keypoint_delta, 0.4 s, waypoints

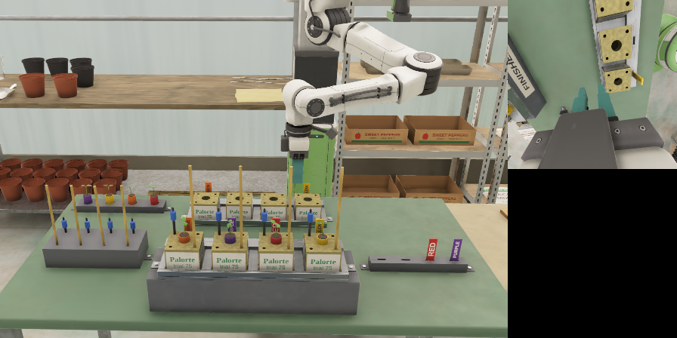R 116 562 1198, 0 100 0, 3 0 100, 22. Base. Camera 738, 0 41 91, 100 0 0

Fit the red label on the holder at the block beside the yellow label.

R634506428499499499499499499 B500500500
